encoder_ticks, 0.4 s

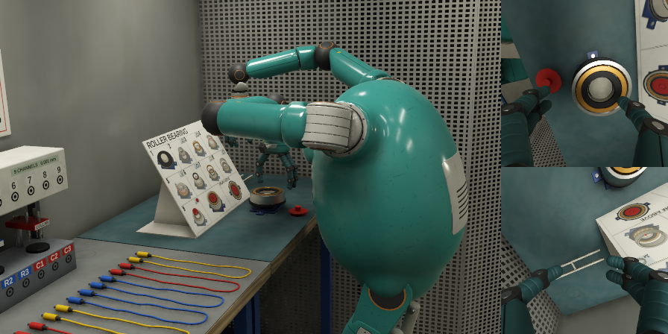R joints 115 61 -105 78 115 -79 -42, 550 -265 172, 0 -1 -100, 26 97 -1, 60, tips 0 -39 138, 12 38 139, -12 38 139. L joints 101 16 -75 93 -91 89 90, 348 -118 94, 1 0 -100, 99 -14 1, 98, tips 0 58 146, 12 -58 147, -12 -57 147. Torso joints 475. Base. Camera -477 1485 577, 48 -84 -24, -87 -49 -3
3355,2747,848,2935,3359,1154,1572,60,0,-39,138,12,38,139,-12,38,139,3194,2226,1199,3106,1012,3057,3070,98,0,58,146,12,-58,147,-12,-57,147,475,0,0,2048

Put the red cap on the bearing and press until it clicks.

3355,2747,848,2934,3359,1154,1572,60,0,-39,138,12,38,139,-12,38,139,3195,2203,1191,3243,1003,3053,3048,74,0,49,146,12,-41,147,-12,-38,147,475,0,0,2048
